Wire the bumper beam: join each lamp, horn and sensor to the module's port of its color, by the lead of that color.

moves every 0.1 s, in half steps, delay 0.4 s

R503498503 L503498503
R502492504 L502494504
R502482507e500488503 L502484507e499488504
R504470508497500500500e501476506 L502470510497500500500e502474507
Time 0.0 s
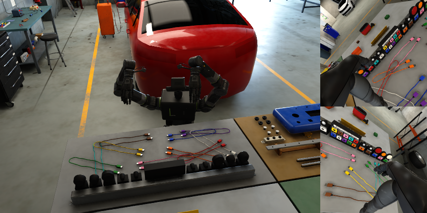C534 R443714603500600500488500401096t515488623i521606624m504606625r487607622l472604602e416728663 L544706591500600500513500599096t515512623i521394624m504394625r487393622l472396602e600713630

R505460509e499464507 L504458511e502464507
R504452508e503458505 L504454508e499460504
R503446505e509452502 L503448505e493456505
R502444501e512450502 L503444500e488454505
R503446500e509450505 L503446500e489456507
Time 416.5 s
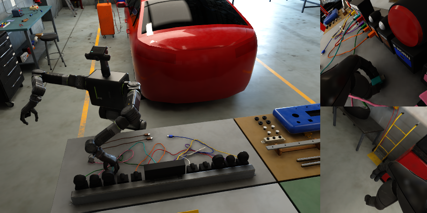C534 R272744587506599488414498448044t515517624i523576625m507576626r490541566l479539560e259704678 L414795514500599486400500496016t515471624i524440625m507440624r490460566l479461560e447716558

Lr500500497l501499497
L502498501t501483495i499509497m499508498r500500497l501500497
L500492503t502475491i498513495m500511495r500500497
L502474504m500512495r500500497l500500498
L503446503t503475490i498514495r500500497l500500498
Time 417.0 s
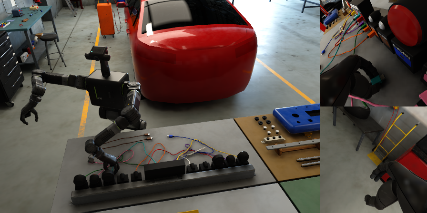C534 R272744586506599488414499448044t515517624i523576625m507576626r490541566l479539560e259704678 L414795514500599486400500496014t515469624i524440625m506440624r490460564l479461557e447716557

L510416503496502499500
L515392507493504499500m498512494r500499498l500499498
L525380510490506500500
L534380515488508498500
L556404523491508498500m500513494r499499499l500499499
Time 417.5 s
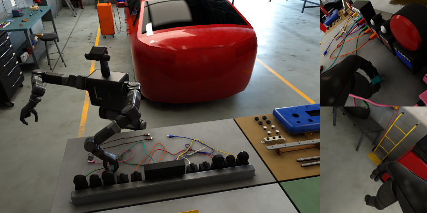C534 R272744586506599488414499448044t515517624i523576625m507576626r490541566l479539560e259704678 L414788514500599486400500496012t515468624i524441625m507441625r491460559l479461553e450710558

L583436532494508498500
L603466539497508497500
L613486542498508499500r500499499
L602496537500506500500e597498549
L572500529503504500500e569502539
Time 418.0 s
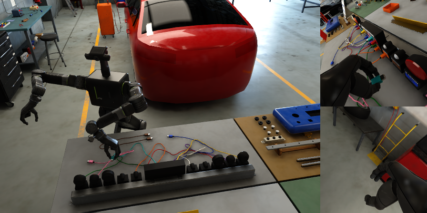C534 R272744586506599488414499448044t515517624i523576625m507576626r490541566l479539560e259704678 L421762517500598478400501502012t515468624i525442625m506441625r490459557l479459552e462697562

L540500518501502498500
L515498507r500498499l500499500
hold
L500498500
hold
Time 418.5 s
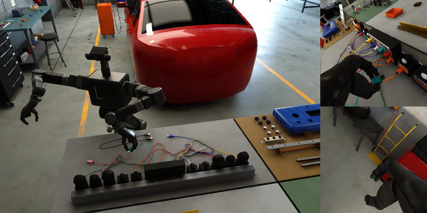C534 R272744586506599488414498448044t515517624i523576625m507576626r490541566l479539560e259704678 L446758526499597477400501508012t515469624i525442625m507441625r490458556l478459551e488695573

L502500501 B500501501
B496508508
B489520521
B482533535
B476542546
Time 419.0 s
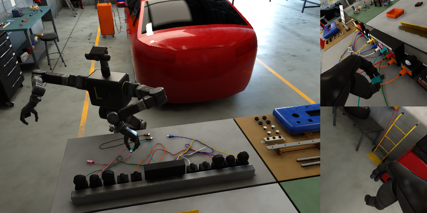C534 R272744586506599488414498448044t515517624i523576625m507576626r490541566l479539560e259704678 L448758527500597477400502508012t515469624i525442625m507441625r490457556l478458551e490695575

B473547551
B472548551
B476542544
B482533535
B489520523
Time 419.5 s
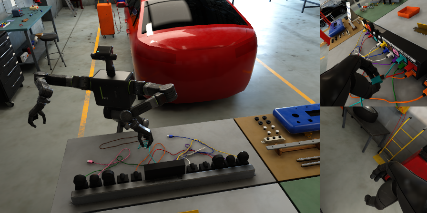C534 R293744578507599488420499440044t515517624i523576625m507576626r490541566l479539560e272703668 L474758535502597477400502499012t515469624i525442625m507441625r490457556l478458551e513696587

hold
hold
hold
hold
hold
